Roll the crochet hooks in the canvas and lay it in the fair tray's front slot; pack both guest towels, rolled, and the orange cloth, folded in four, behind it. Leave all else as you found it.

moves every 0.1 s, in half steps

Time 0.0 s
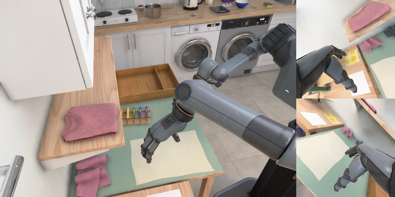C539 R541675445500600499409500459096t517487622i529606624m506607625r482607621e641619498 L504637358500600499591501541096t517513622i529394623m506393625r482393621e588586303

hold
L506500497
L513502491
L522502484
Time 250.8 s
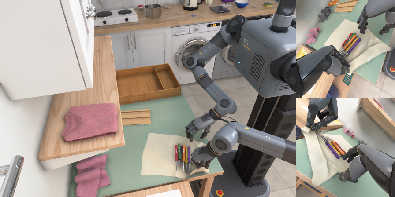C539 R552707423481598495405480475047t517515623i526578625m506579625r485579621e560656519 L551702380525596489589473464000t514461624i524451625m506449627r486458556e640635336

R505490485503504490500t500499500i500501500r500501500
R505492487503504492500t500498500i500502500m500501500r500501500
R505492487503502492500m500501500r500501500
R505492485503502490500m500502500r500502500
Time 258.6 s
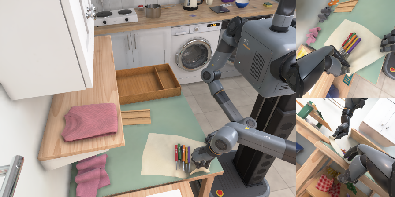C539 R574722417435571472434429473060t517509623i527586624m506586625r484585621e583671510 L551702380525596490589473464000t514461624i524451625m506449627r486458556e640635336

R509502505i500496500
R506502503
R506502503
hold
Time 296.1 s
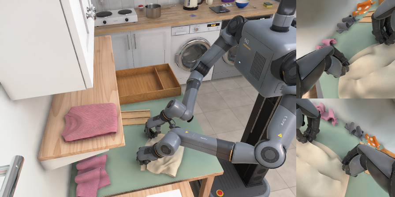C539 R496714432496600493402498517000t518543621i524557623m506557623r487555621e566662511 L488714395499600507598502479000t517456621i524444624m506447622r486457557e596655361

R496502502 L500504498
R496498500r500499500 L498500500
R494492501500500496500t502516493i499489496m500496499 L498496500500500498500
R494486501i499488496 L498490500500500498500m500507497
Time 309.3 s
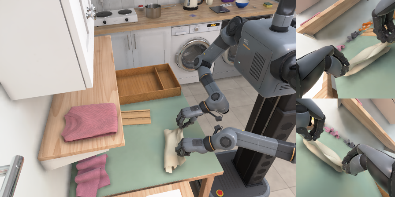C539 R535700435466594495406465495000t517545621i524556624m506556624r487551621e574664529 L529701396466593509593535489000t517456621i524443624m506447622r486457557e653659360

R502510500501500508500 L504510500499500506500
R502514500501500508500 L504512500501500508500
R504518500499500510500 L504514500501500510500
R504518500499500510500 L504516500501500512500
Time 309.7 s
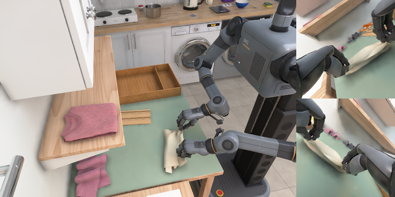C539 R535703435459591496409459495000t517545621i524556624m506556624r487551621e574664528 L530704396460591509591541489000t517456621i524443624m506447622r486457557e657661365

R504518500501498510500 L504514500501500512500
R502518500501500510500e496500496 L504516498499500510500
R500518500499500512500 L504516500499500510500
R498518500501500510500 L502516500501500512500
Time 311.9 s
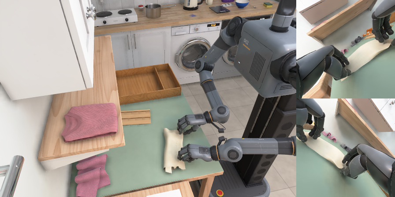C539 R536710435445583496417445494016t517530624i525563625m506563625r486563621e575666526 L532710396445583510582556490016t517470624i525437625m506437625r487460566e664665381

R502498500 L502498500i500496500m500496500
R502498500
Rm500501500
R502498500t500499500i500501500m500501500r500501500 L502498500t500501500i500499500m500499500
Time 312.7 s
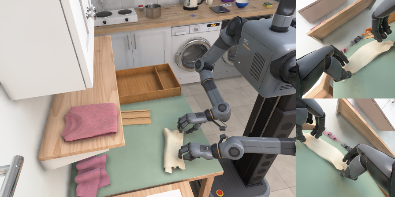C539 R538708435449586496414449494027t516525624i526569625m506569625r485569621e576666527 L533707396449585510585552490028t517475624i525431625m506431625r487460567e665664378

R508484499499500490500t500498500m500502500 L508484499499500488500t500502500
R510482499499500488500t500497500i500503500m500503500r500503500 L510482499499500488500t500503500i500497500m500497500
R510482499499500488500i500502500m500501500r500502500e496496504 L510480499499500488500t500502500i500498500m500498500e493476450
R510480499499500488500t500496500i500504500m500503500r500503500 L510480501501500488500t500504500i500497500m500496500e491476451
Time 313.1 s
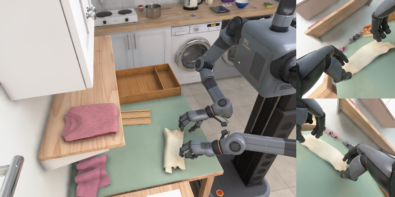C539 R540704435457590495410457495033t516522624i526572625m506572625r485572621e576665528 L536703396457590509589544490033t517478624i526428625m506428625r487460567e664660369

R508482499501500488500t500498500i500502500m500501500 L510482499501500488500t500502500m500498500e492478459
R508482501501500488500t500496500i500504500m500504500r500504500 L510484499499502488500t500504500i500496500m500496500e490480463
R510482501499500488500t500498500i500501500m500502500r500502500 L508482501499502488500t500502500i500498500m500499500e488480465
R510484499499500490500t501497500i500503500m500503500r500503500 L508484501499500490500t500503500i500497500m500497500e489484471
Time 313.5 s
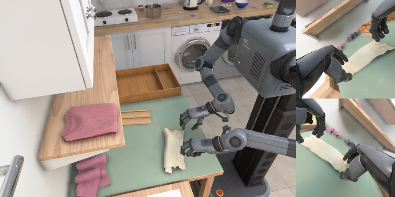C539 R543700435466594495406465495040t516519624i526575625m506575625r485575621e576665529 L538700396465593509593536489040t517481624i526425625m506425625r487460567e662655360

R506488499501500492500i500501500r500501500 L506486499499500492500i500499500e492486477
R504492500501500494500t500498500i500502500m500502500r500502500 L506490499501500492500t500502500i500498500
R504494500500500496500 L504494500
L502496502500500498500
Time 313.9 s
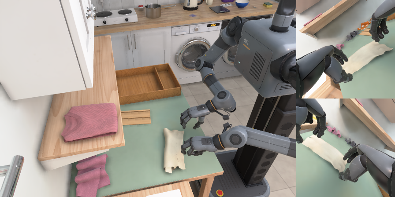C539 R544699434470595495405469494044t517517624i526577625m506577625r485577621e576665528 L539698395470595509594531490044t517483624i526423625m506423625r487460567e660653357

hold
L500500500
hold
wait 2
R498498498500502498500t500499500i500501500m500501500r500501500 L500498498498502498500
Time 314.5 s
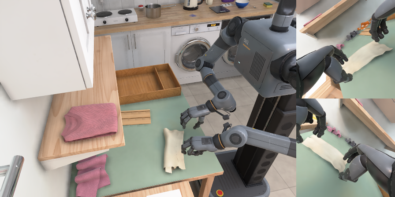C539 R544699435469595495405469494044t517517624i526577625m506577625r485577621e576665528 L539698395470595509594531489044t517483624i526423625m506423625r487460567e660653356

R494496497499502494500t500498500i500502500m500502500r500502500 L502496496498504498500
R489496493501502492500t500498500 L503496494498508496500
R487496489501502490500t500498500 L505494489497510494500
R483494488501502488500t500497500i500503500m500503500r500503500 L507490487495512494500
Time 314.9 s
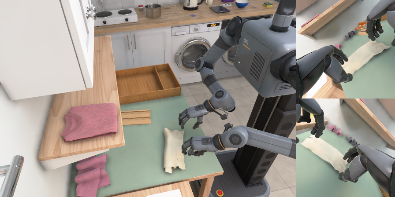C539 R542698433475597496403475496047t517515624i526579625m506579625r485579621e576666526 L540697394473596508595528484044t517484624i526423625m506423625r487460567e658648351

R478492486501502486500t500498500i500502500m500502500r500502500 L507490485495514492500
R476490484500504482500t500496500i500504500m500504500r500504500 L508488481493516491500
R474490481500504480500t500498500i500502500m500502500r500502500 L508486479493518491500
R472490481500504480500t500495500i500505500m500505500r500505500 L510486481493518489500
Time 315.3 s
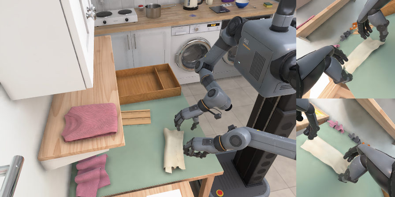C539 R537696430488599496401488498055t516511624i527582625m506583625r484583621e574666521 L542695390480598506593521471044t517484624i526423625m506423625r487460567e653636340

R472490481502504478500t500498500i500502500m500502500r500502500 L510488479493518489500
R472492481502504478500t500494500i501505500m500505500r500505500e480494466 L510488479493520489500
R470490481500504480500t500497500i500502500m500502500r500502500 L510486481493520489500
R470490483500506480500t500494500i501506500m500506500r499506500 L510486481493520489500
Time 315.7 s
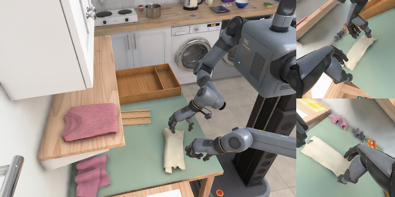C539 R531694425504600497400505501064t516506624i527587625m506587625r484587621e571665514 L545692385489599502590511457044t517484624i526423625m506423625r487460567e646618331

R472492483502506480500t500497500i500503500m500503500r500503500 L510488481493520491500
R472492483502504480500t500494500i501506500m500506500r499506500e473480469 L510488481493520491500
R472490481500504480500t501497500i500503500m500503500r500503500e459470476 L510486481493520489500i500501500
R472494481500504480500t501494500i501505500m500505500r500505500e458466478 L510486479493518489500
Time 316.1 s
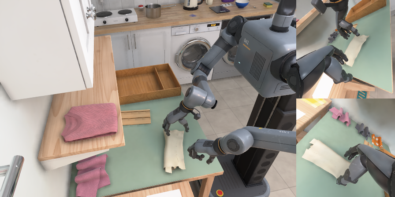C539 R526692421520598498402520505075t516501624i528593625m506593625r483593621e565661506 L547689380496600498582502443044t517484624i526423625m506423625r487460567e638601329

R472500483500504480500e462466478 L510488479493518489500
R474508483501502486500i500503500m500503500r500503500e466468483 L510486479493520489500
R476520482499502494500e471472489 L512486481493520489500
R478534484r500501500e475476495 L512488481493518489500
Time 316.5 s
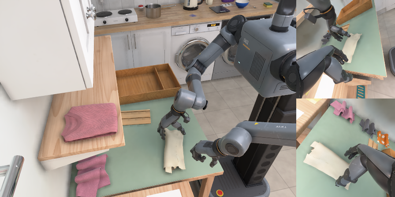C539 R520695417531595498405531507083t517497624i528596625m506596625r483596621e557654503 L550686375504600492573492432044t517484624i526423625m506423625r487460567e634591329

R483540488e479480496 L510488481493518489500
R487542491500500500500e491490495 L508488483493518491500
R494538497 L508490485495516490500t500499500m500501500
R498532498 L507490487495512492500
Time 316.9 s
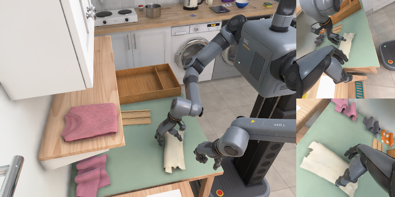C539 R517704415531595498405531508083t517497624i528597625m506596625r483597621e555651501 L552684371509599486563483424044t517484624i526423625m506423625r487460567e633589330

R500526500 L507492491495510494500
R502520500 L505494493498508496500
R502516500 L504496496498504496500
hold
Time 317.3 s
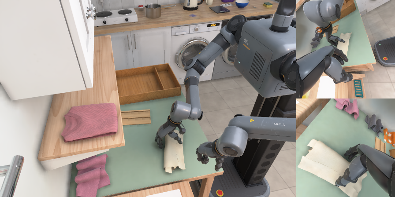C539 R517708415531595498405531508083t517497624i528597625m506596625r483597621e556653501 L553682369511598484558480421043t517483624i526423625m506424625r487460567e633589330

hold
L500500500
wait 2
R500500498
R501500494500498500500
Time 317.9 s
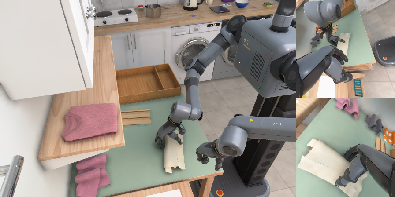C539 R517709415531595498405531508083t517497624i528597625m506596625r483597621e556653501 L553682369512598483558479421043t517483624i526423625m506424625r487460567e633589330

R503500490
R503500488500496500500
R505500485500496500500
R508500485498496502500
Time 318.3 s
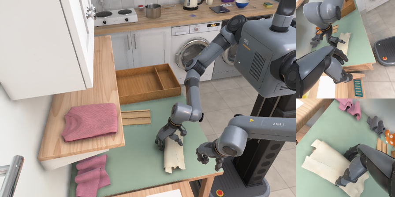C539 R518709412531595499405531505083t517497624i528597625m506596625r483597621e556652498 L553682369512598483558479421043t517483624i526423625m506424625r487460567e633589330

R515500490498494502500
R522500498500492500500
R526500501500492500500 L500500500500502500500
R528500503500492500500
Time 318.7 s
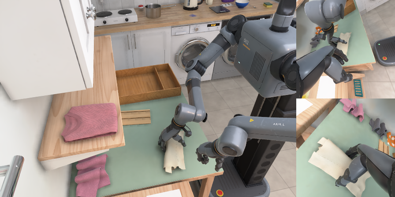C539 R522709411530595500405530500083t517497624i528597625m506597625r483597621e557653499 L553682369512598483557479421043t517483624i526423625m506424625r487460567e633589330

R529500505500492500500
R529500505500492500500
R529500505500492498500e499502514
R529500505500492498500m500500499
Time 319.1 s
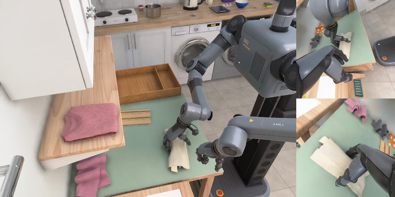C539 R529709412531595502405531494084t517497624i528597625m506597625r483597621e558655502 L553682369512598483557479421043t517483624i526423625m506424625r487460567e633589330

R529500505500492500500
R529500505500492500500
R529500505500492500500
R529500505502492500500
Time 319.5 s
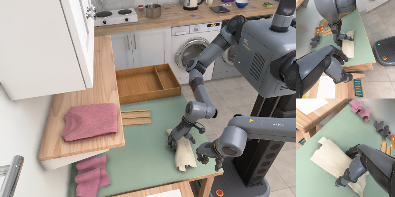C539 R535709413530595503405530488084t517497624i528597625m506597624r483597621e559656505 L553682369512598483557479421043t517483624i526423625m506424625r487460567e633589330

R529500507
R529500507500498500500
R529500507500496500500
R529500507
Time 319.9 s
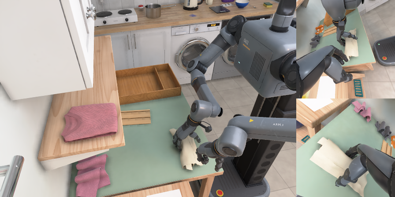C539 R541709415530595505406530485084t517497624i528597625m506597624r483597621e561657507 L553682369512598483557479421043t517483624i526423625m506424625r487460567e633589330

R527500507500498498500
R529500505500496498500
R529500505500496500500
R529500507m500499501e503502508
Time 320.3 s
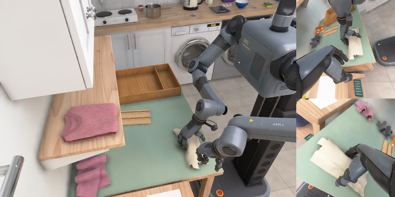C539 R547709416530595505406531483084t517497624i528597625m506598624r483597621e562659509 L553682369512598483557479421043t517483624i526423625m506424625r487460567e633589330

R527500507500498500500
R521500506
R519500504500498500500
R514500503500498500500
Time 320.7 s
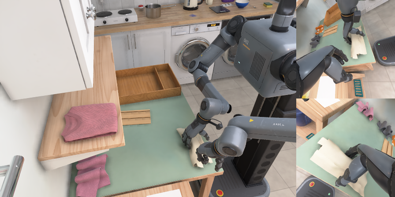C539 R552709417530595506407530481084t517497624i528597625m506597625r483597621e563659511 L553682369512598483557479421043t517483624i526423625m506424625r487460567e633589330

R510500503
R508500503
hold
R502500500
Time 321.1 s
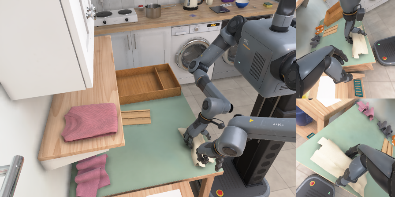C539 R554709418530595506407530481084t517497624i528597625m506597625r483597621e564660511 L553682369512598483557479421043t517483624i526423625m506424625r487460567e633589330

Rm500499500
Rm500499499
hold
Rm500499499
hold
Rm500500501
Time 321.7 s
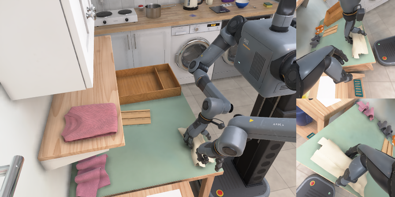C539 R554709418530595506407530481083t517497624i528597625m506596624r483597621e564660511 L553682369512598483557479421043t517483624i526423625m506424625r487460567e633589330

R504500502
R510500503
R515500505500498498500
R519500504
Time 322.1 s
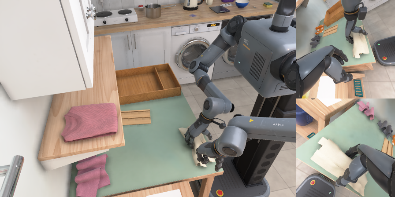C539 R556709418530595506407531480084t517497624i528597625m506597625r483597621e564660512 L553682369512598483557479421043t517483624i526423625m506424625r487460567e633589330

R521500504
R521500504
R519500506
R519500506m500500499
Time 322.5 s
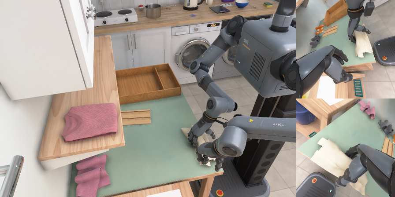C539 R560709419530595506407531480084t517497624i528597625m506597625r483597621e566661512 L553682369512598483557479421043t517483624i526423625m506424625r487460567e633589330

R517500504
R512500503
R506500501502500500500m500499500
hold
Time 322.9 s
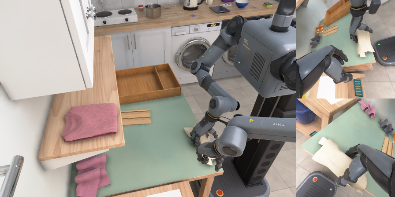C539 R563709420530595506407531480084t517497624i528597625m506598624r483597621e567662513 L553682369512598483557479421043t517483624i526423625m506424625r487460567e633589330

hold
hold
hold
Rm500499501
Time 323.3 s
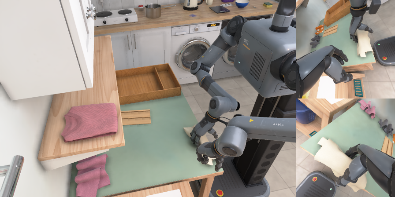C539 R563709420531595507407531480084t517497624i528597625m506597624r483597621e567662512 L553682369512598483557479421043t517483624i526423625m506424625r487460567e633589330

Rm500500501
hold
hold
hold
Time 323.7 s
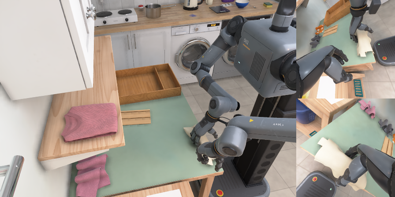C539 R563709420530595507407531480084t517497624i528597625m506597625r483597621e566662512 L553682369512598483557479421043t517483624i526423625m506424625r487460567e633589330

hold
hold
hold
hold
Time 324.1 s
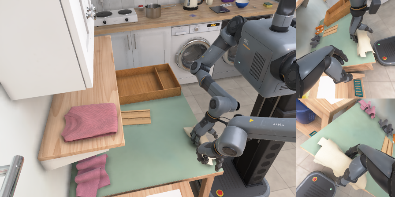C539 R563709420530595507407531480084t517497624i528597625m506597625r483597621e567662512 L553682369512598483557479421043t517483624i526423625m506424625r487460567e633589330

hold
hold
Rm500500499
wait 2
R500500500498500502500
R500502502499500506500
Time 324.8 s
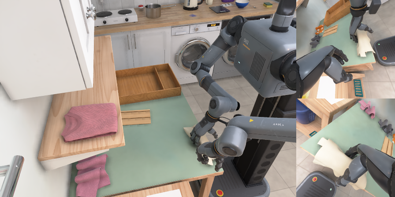C539 R563709420530595506407531480084t517497624i528597625m506597624r483597621e567662513 L553682369512598483557479421043t517483624i526423625m506424625r487460567e633589330

R502504502499502508500m500499501
R502504502497502510500r500498500
R502504504497502514500t500505500i500498500m500498500r501494500e496498504
R502506504498502516500t500501500r500499500
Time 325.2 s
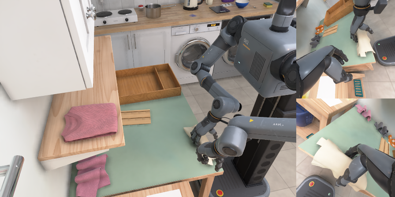C539 R563710420522597505404522481082t517498624i528596625m506596625r483595621e567662513 L553682369512598483557479421043t517483624i526423625m506424625r487460567e633589330

R502506502496502517500t500505501i500497501r500496500
R502506502495500515500t500499500i500501500m500499500r500499500
R500508502497500514500t499500500i500500499r500497500
R498508500498500516500t500507500i500496500m500497500r500497500
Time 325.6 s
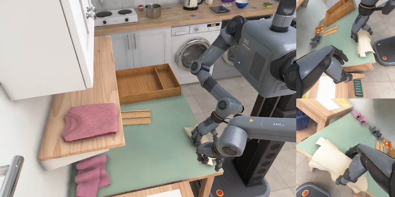C539 R563711420510599502402510481078t517500624i528595625m506595624r483592621e567662514 L553682369512598483557479421043t517483624i526423625m506424625r487460567e633589330

R498506500497500514500t500500499i500499500m500497500r500498500
R498504500497500510500t500501499i500495500m500495500r500498500
R498504500497500508500t500499500i500499500m500499500r500497500
Rt500509500i500495500m500497500r500496500
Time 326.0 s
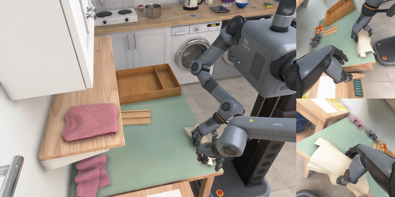C539 R562712420501600500402501481072t517502624i528590625m506591624r484589621e567662514 L553682369512598483557479421043t517483624i526423625m506424625r487460567e633589330

R500500500500500502500t500502500i500498500r500501500
R500500500t500507500i500496500m500497500r500497500
Rt500497500i500501500m500499500r500502500
Ri500501500
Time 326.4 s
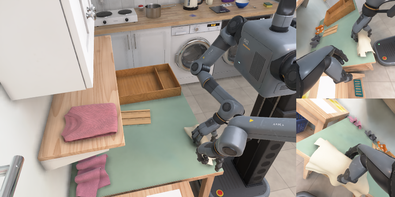C539 R562712420500600500402500481063t517508624i527588625m506588624r484587621e567662514 L553682369512598483557479421043t517483624i526423625m506424625r487460567e633589330

Rm500501500r500502500
Rt500501500i500499500m500499500r500499500
R498500500t500503500r501494500
R496500500t500501500m500497500r500497500
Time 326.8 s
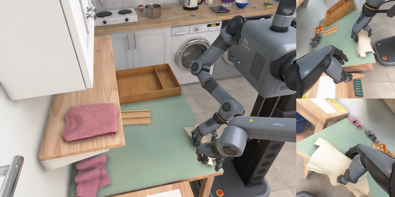C539 R562712420500600500402500481065t517506624i527588625m506588624r484587621e567662514 L553682369512598483557479421043t517483624i526423625m506424625r487460567e633589330

R496500500m500499500r500496500
R496500498t500505500i500497500m500498500r500497500
R496500498t500503500i500496500m500497500r500498500
R496500498t500503500i500496500m500495500r500498500
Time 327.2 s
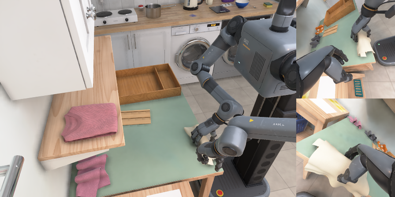C539 R561713420500600500402500481059t517509624i527585625m506585624r484583621e567662514 L553682369512598483557479421043t517483624i526423625m506424625r487460567e633589330

R496500500t500499500i500501500m500499500r500498500
R496500500t500504500i500499500m500499500r500496500
R496500500t500509500i500496500m500498500
R496500498t500512499i500493500
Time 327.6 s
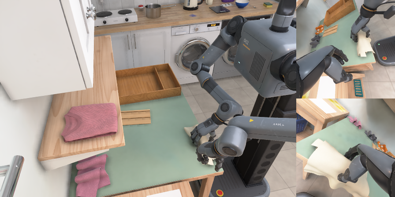C539 R560713420500600500402500481053t517513624i527583625m506583624r484580621e567662514 L553682369512598483557479421043t517483624i526423625m506424625r487460567e633589330

R496498498t500511498i499493499m500496499r500497500
R496498498t500510498i499492499m500494499r500495500
R496500500t500508499i499493499m500493500r501494500
R496500500r501494500
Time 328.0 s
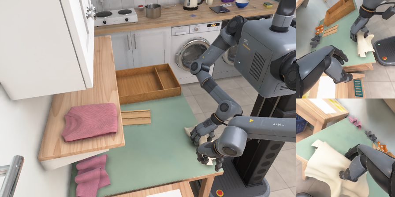C539 R559713420500600500402500481040t517521623i526577624m506577624r485577621e566662514 L553682369512598483557479421043t517483624i526423625m506424625r487460567e633589330

R496500498t501509499i499493500m500495500
R496500498t501510498i499493499r500495500
Rt501511498i499493499m500496499r500496500
hold
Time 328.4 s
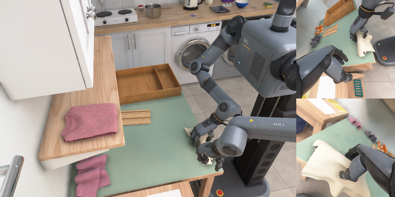C539 R558712419500600500402500481037t517521623i526575624m506574624r485572621e566662514 L553682369512598483557479421043t517483624i526423625m506424625r487460567e633589330

Rt501509499
Rt501508499r500497500
Rt500507499i500495500m500498500
Rt500506499i500496500
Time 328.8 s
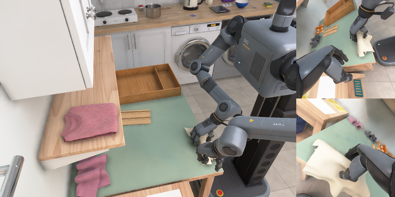C539 R558712419500600500402500481037t517520623i526575624m506573624r485571622e566662514 L553682369512598483557479421043t517483624i526423625m506424625r487460567e633589330

Rt500505499r500497499
Rt500504500i500497500m500499500
Rt500503500
Rt500503500i500498500
